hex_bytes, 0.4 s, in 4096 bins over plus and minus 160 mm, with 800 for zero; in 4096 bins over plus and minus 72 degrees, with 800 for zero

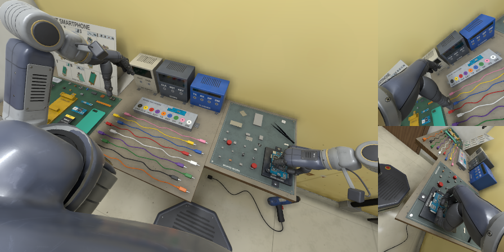R 345 551 180, -3 100 1, -91 -4 41, 5, tips 18 32 107, 19 58 108, 6 45 65, -10 41 58, -22 41 53. L -229 335 407, 0 100 0, -37 0 -93, 96, tips 15 12 123, 21 -106 124, 4 -106 125, -13 -107 122, -28 -104 102. Base. Camera 571, 0 83 56, 100 0 0

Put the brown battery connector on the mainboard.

8017FE7DF800800800F217FD8168067F38057FF8007F68438007F38288007FD84A800800800800800800000800800800800800800800800800800800800800800800800800800
